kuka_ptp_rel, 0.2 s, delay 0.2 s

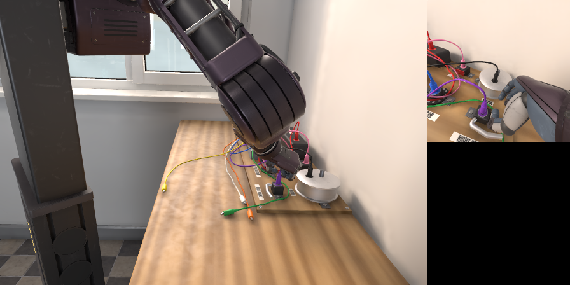R joints -3 58 -45 115 -11 -56 123, 384 -254 83, 30 31 -90, 72 -69 1, 11, tips 15 22 90, 14 56 92, 5 37 62, -8 34 55, -18 33 50. Torso joints 819. Base. Camera -185 -641 420, 60 71 -36, 77 -64 3

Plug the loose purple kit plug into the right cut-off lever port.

PTP_REL {A1 0.83, A2 -1.28, A3 -0.20, A4 -0.85, A5 0.14, A6 -0.29, A7 -0.83}
GRIP(11.2)
